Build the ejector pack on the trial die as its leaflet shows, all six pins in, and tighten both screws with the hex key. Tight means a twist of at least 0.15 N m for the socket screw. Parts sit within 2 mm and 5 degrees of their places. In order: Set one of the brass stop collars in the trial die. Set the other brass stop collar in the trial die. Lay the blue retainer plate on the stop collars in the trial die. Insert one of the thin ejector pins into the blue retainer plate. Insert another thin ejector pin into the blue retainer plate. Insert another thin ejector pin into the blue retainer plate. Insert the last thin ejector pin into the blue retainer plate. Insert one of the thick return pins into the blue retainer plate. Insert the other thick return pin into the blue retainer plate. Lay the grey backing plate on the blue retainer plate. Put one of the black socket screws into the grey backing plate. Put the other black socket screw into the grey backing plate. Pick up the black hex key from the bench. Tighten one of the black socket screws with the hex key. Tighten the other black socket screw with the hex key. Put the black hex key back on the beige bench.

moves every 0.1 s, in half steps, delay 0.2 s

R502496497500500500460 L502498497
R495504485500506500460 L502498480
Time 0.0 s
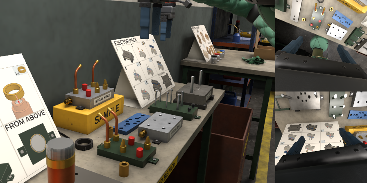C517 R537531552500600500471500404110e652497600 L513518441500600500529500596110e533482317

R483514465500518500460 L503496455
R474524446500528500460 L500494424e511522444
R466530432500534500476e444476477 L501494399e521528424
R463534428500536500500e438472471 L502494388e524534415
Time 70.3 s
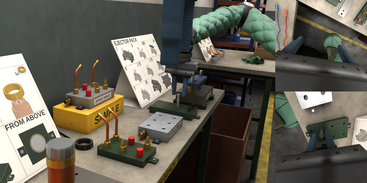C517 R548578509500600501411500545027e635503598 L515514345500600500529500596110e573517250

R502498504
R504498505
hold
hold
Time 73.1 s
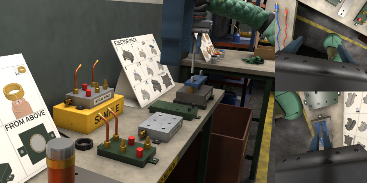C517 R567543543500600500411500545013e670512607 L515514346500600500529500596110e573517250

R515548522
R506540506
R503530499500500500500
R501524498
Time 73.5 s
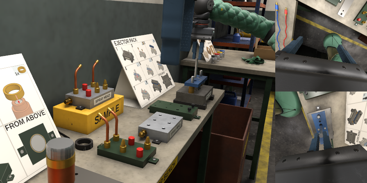C517 R571551551500600500411500545013e679523611 L515514346500600500529500596110e573517250

R503518499e497502501
Re497492498
hold
hold
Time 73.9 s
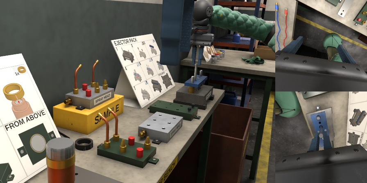C517 R571556551500600500411500545013e680525611 L515514346500600500529500596110e573517250

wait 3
R502498497
hold
R501496498
hold
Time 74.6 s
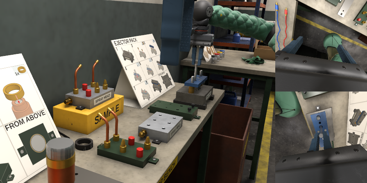C517 R571556551500600500411500545013e680525611 L515514346500600500529500596110e573517250

hold
R503514499
R503532499
R503546499
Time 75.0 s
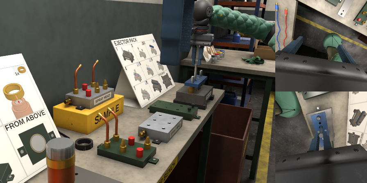C517 R571556551500600500411500545013e680524611 L515514346500600500529500596110e573517250

R502548501
R503548499
R503542499
R503532499
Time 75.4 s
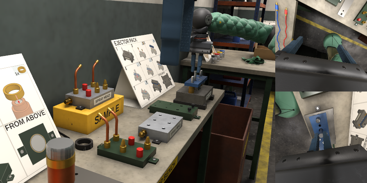C517 R571565551500600500411500545013e680528612 L515514346500600500529500596110e573517250

R501518498500500500514
R503508499
hold
hold
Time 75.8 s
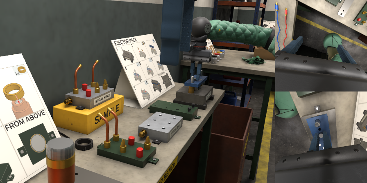C517 R571573551500600500411500545013e680531612 L515514346500600500529500596110e573517250

R501492498
R499472497e492478498
R496450491500498500500
R483444469500492500500
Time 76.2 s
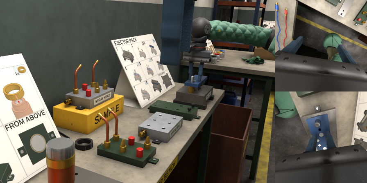C517 R571573551500600500411500545027e680531612 L515514346500600500529500596110e573517250

R469456445500484500540
R456478424500478500540e417434484
R446498409500474500540e401432480
R443506402500472500540e392434475
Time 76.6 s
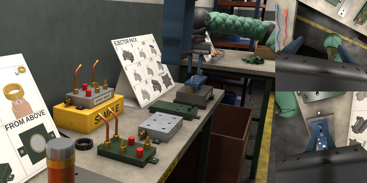C517 R568563544500600500408500540027e674523611 L515514346500600500529500596110e573517250

R444508401499472502527e389440468
R444508401499472502500e388444463
R445508403499472502500e387454460
R443508402499472502500e384460454
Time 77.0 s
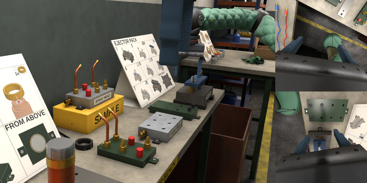C517 R556564525500600501402500521078e653509605 L515515346500600500529500596110e573517250

R443508402497472501500e384466449
R443508402497472501500e384470445
R442508404499472502500e386478441
R447508404499472502500e390484439
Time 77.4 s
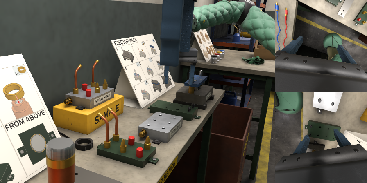C517 R544566504500600500400500501078e630499595 L515515345500600500529500596110e573517250

R446508406499472502500e394490436
R446506406499472502500e394494432
R444508405499472502500e396500428
R443508402499472502500e399504423
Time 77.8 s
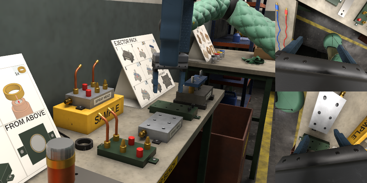C517 R532568483500600500402500480078e608494582 L515514345500600500529500596110e573517250

R444508405500472500500e404508422
R444508405500472500500e406512418
R446506406499472502500e413514419
R446506406499472502500e415518416
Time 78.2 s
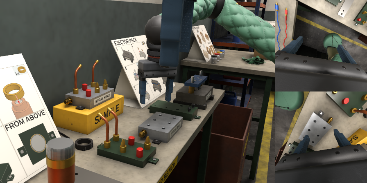C517 R520571462500600501408501460078e588493565 L515515345500600500529500596110e573517250

R444506405499472502500e418522411
R445508403499472502500e421526408
R445508403499472502500e427528407
R444506405499474502500e431530404
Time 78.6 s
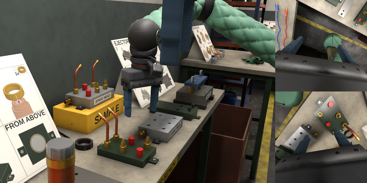C517 R508572441500600501418501442078e572495548 L515514345500600500529500596110e573517250

R444508405499472502500e433534401
R445508408499472502500e440534400
R446508409499474502500e443536398
R448506410499474502500e449538397
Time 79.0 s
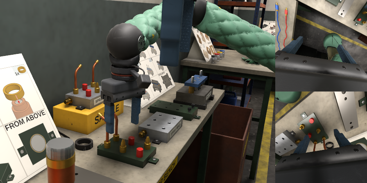C517 R496575420500600500432500427078e559500528 L515515345500600500529500596110e573516250

R453506417499476502500
R467510442499482502500
R481512466499490502500
R493508489499496502500
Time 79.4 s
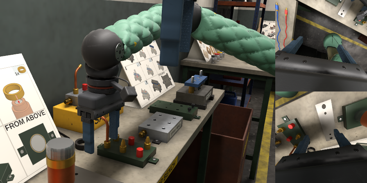C517 R485577400500600500447500415078e550506509 L515515345500600500529500596110e573516250

hold
hold
hold
R502524501500500500492
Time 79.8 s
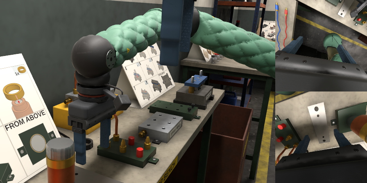C517 R482579395500600500451500413078e547509504 L515514346500600500529500596110e573516250

R501552503
R501568503
R502568504e484540488
R503558502
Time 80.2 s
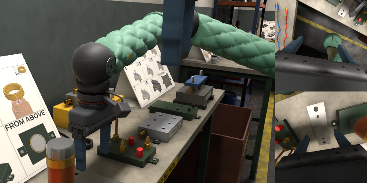C517 R481585395500600500452500413072e546511504 L515514345500600500529500596110e573516250

R503542502
R504522500
hold
hold
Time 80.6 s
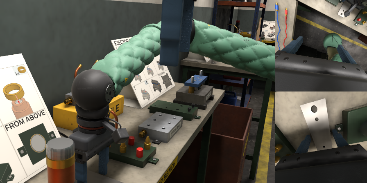C517 R481598396500600500451500413070e544517504 L515515345500600500529500596110e573516250

R501496503500500500460
R501498503500500500460
R502498501500500500460
R503496502500500500460
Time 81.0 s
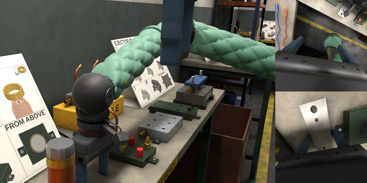C517 R481599396500600500451500413070e544518504 L515514345500600500529500596110e573516250

R503496502500500500490
R503496502500500500490
R503492502500500500490
R502470501
R502440501
R503406502
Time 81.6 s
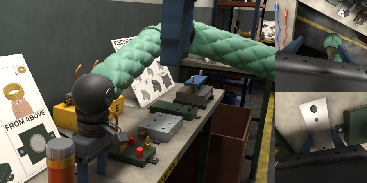C517 R481599396500600500452500413058e544518504 L515515345500600500529500596110e573516250

R509382505499502502500e514454492
R516378521500506500500e520448505
R525386537500510500500e523452520
R535408559500516500500e530458545
